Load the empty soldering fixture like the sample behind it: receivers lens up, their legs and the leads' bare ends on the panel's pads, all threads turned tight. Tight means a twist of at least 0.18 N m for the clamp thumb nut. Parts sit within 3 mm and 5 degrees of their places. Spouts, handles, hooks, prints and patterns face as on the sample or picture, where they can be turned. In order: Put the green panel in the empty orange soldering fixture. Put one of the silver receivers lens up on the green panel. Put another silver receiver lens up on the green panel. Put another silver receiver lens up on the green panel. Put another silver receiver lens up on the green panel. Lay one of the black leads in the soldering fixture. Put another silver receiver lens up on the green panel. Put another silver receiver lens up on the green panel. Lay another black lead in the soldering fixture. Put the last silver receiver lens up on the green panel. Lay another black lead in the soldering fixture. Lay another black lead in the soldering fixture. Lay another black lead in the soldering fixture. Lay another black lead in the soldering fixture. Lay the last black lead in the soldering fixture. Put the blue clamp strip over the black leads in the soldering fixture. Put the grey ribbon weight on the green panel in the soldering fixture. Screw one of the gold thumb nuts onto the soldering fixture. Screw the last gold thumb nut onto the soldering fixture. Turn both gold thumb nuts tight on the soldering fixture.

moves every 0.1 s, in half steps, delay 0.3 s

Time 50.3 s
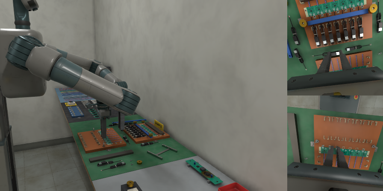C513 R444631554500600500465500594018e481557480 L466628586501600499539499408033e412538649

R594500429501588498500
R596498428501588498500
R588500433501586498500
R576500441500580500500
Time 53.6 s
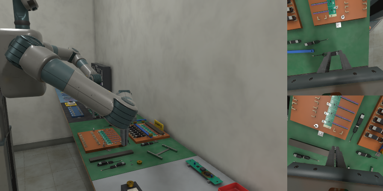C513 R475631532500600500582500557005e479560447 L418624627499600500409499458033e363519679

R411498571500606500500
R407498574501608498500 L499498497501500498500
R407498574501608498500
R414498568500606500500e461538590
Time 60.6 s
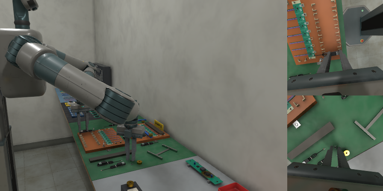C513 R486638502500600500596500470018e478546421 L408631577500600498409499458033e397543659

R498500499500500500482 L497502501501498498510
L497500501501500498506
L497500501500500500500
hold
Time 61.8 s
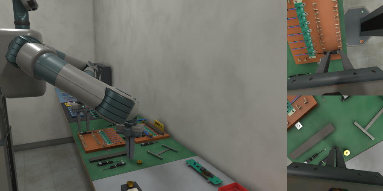C513 R485635503500600500595500469005e478546421 L409630577500600497411499455039e396542660

R409498619500542500500e514554621 L593498587502430501500e468474528
R402500627500544500500 L608500599502426501500e476470523
R401498629500544500500 L616498605502426501500e485474516
R399498628500544500500 L617498607503424499500e489482511
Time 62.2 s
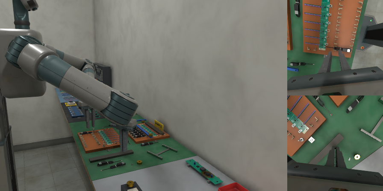C513 R474633518500600500588500452005e480551432 L420628587501600498429499430027e391538664

R399498628502544501500 L617496607501424498500e501488503
R399498628502546501500 L617496607503424499500
R403498624502544501500 L614496604503426499500
R415498609500540500500 L604498591502428501500
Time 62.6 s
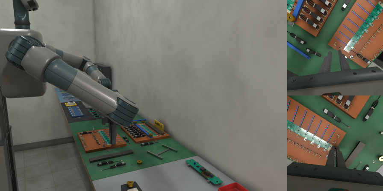C513 R455633544500600499569500428005e479564463 L443628608500600499474499404027e388533668

R429498590500534500500 L588500579500430500500
R450500562501524498500 L568510558501442498500
R469500537503516499500 L550520543503454499500
R485502516 L530532522503472499500
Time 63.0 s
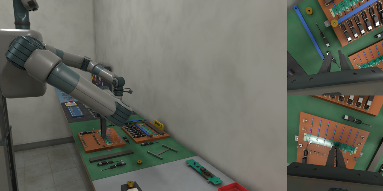C513 R441633563500600499551500414005e473571482 L460628624500600499513499401027e391533667

R494500504 L518534509503486499500
L506526502
hold
hold
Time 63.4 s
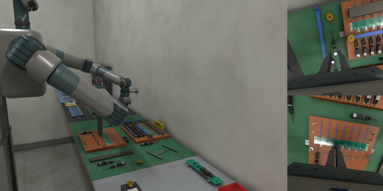C513 R435634570500600500543500410005e468574492 L469632632500600499539500408027e394536664

hold
hold
hold
R501498496 L500496496
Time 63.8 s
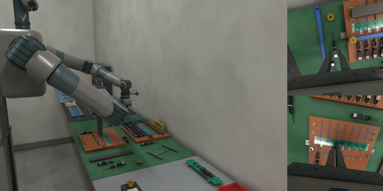C513 R435634570500600500543500410005e468574492 L469635632500600500540500408027e395538663

R502498494
L500496496
hold
hold
hold
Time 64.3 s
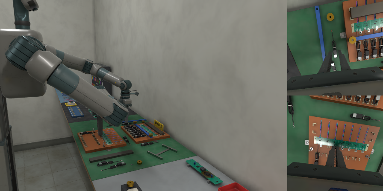C513 R436634569500600500543500410005e468574491 L469634632500600500540500408027e395538663

R499500497 L499500497500498500500
R498504499 L499502497
R498508499 L501506498
R498510499 L501508498
R499508497 L498510499
R497504497500500500500 L498512499
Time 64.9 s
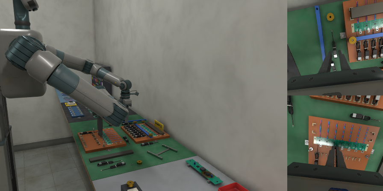C513 R436634569500600500543500410005e468574491 L469635632500600500540500408027e395538662

R497502497
L499506497
hold
R497502497499500502510 L499500497500500500473
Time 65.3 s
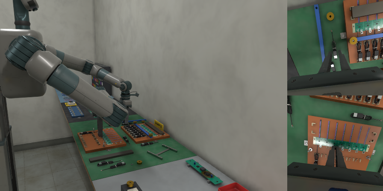C513 R436635569500600500543500410005e467575491 L469637632500600500540500409027e395539662

R497502497499500502508
hold
R497498497500500500500
L499494497
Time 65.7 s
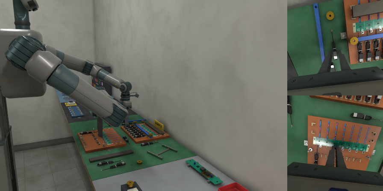C513 R436636569500600500543500410014e467575491 L469638632500600500540500409014e395540662

R500490496 L499484497e506488500
R503484493500498500500 L499468497
R512484479500496500500 L493446497
R524490460500492500505 L480430497
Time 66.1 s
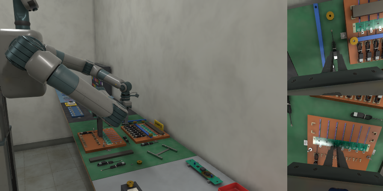C513 R435636569500600500543500409013e467575491 L469638632500600500540500409014e395540662

R541496437500488500500 L456434492
R556496416500484500500 L427452489
R571498394500480500500 L394476487
R581498379500478500500 L366490485499498502500
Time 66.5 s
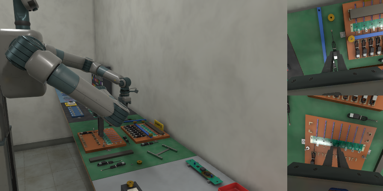C513 R438634565500600500545500411018e469573488 L468628632500600500540500409014e394535664

R587500368500478500500 L347498484e395494543
R590498365500480500500 L344498483e395488539
R591498364500480500500 L355498483499498502500
R591498364500480500500 L373498484
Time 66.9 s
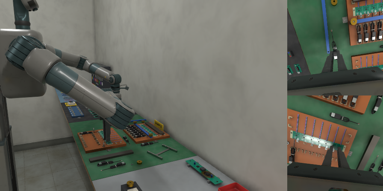C513 R451634547500600500556500417018e476569469 L449624630501600500541500409014e381531671

R591500364500478500500 L408500488499498502500
R590500365500478500500e490436370 L439500492
R583500373500478500500e485438387 L467500496
R575498388500480500500
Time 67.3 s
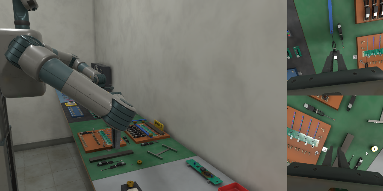C513 R469633520500600500567500426018e478557436 L422624627501600500542500409014e360530678

R559500409500482500500
R545502432500486500500
R528512455
R516518476498496499500
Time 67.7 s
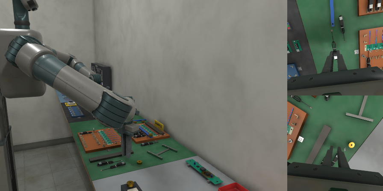C513 R482634501500600500575500434018e476549420 L418624627500600500542500409014e357530679

R504518489
hold
hold
R498498499501500498500
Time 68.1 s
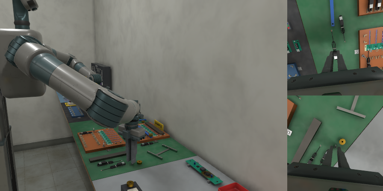C513 R487636493499600500579500438018e473546413 L418624627500600500542500409014e357530679

hold
hold
hold
hold
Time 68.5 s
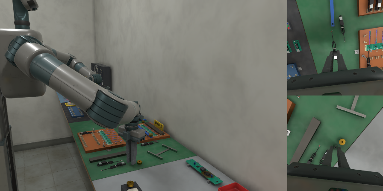C513 R487637493500600500579500438018e473546413 L418624627500600500542500409014e357530679

R497498501
hold
R497498501 L497498501
hold
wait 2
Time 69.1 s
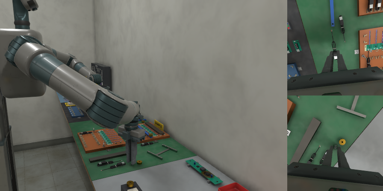C513 R487637493500600500579500438018e473546413 L418624627500600500542500409014e357530679

R498502499
R498504499
R498510499500502500500
R498512499
R498512499
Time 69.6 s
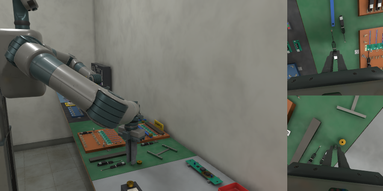C513 R487637493500600500579500438018e473546413 L418624627500600500542500409014e357530679

R500508500
hold
R501500498500500500482
hold
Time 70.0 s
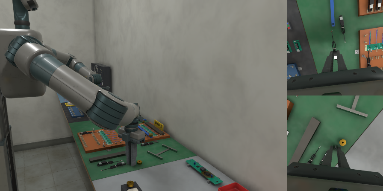C513 R487639494500600500578500438018e473547413 L418624627500600500542500409014e357530679

R498498499
hold
hold
hold
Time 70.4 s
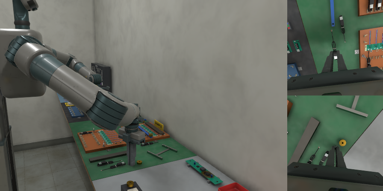C513 R487640494500600500578500438005e473548414 L418624627500600500542500409014e357530679

R498496499
R498486499
R497472501
R489464511500502500500
R478464528500506500500
R459476557500510500500
R444488584500514500500e526528572
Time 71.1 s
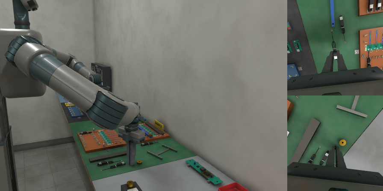C513 R487637494500600500578500438005e473546413 L418624627500600500542500409014e357530679

R426496609500516500500e528542601
R416498624500518500500e524552621
R410498633500520500500e517558633
R407498636500522500500e509560643
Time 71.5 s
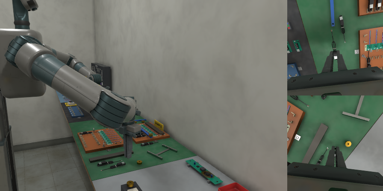C513 R481633502500600500575500434005e476549419 L418624627500600500542500409014e357530679

R408498634502522501500e499558647
R408498634502522501500e491554651 L499498497
R408498634502520501500
R408498634500520500500
